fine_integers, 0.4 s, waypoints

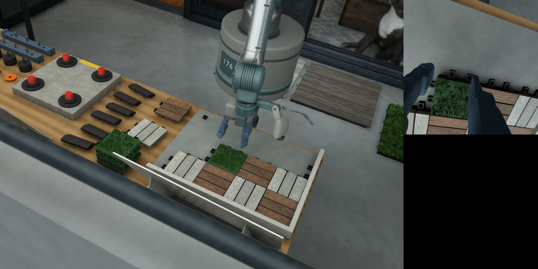R 471 318 62, -3 7 -100, -28 96 8, 66. Base. Camera 1240 804 919, -55 -48 -68, -71 70 8
47061,31793,6167,4498,-30894,-1212,6646,0,0,0

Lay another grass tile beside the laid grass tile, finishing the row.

58771,20928,10172,4493,-30852,-1196,6646,-1,1,1
